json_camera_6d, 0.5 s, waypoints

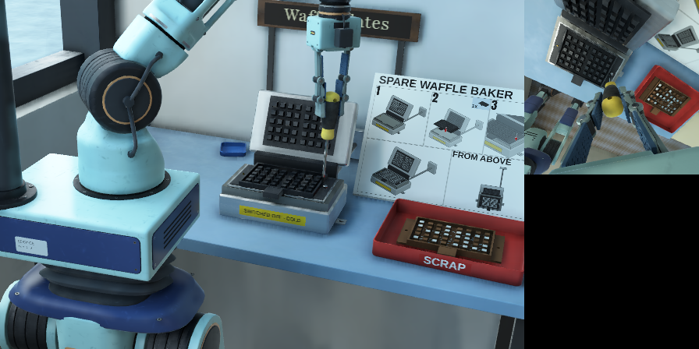R 141 -144 1524, -2 95 32, 91 -12 40, 31. Base. Camera 713, 4 -92 -39
{"arm": {"position": [0.141, -0.144, 1.524], "rotation": [-0.413, -0.298, 0.860, 0.910, -0.116, 0.397], "gripper": 0.031}, "base": [0.000, 0.000, 0.000]}

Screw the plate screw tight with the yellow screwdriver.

{"arm": {"position": [0.140, -0.142, 1.519], "rotation": [-0.999, 0.014, 0.041, 0.032, -0.382, 0.923], "gripper": 0.021}, "base": [0.000, 0.000, 0.000]}
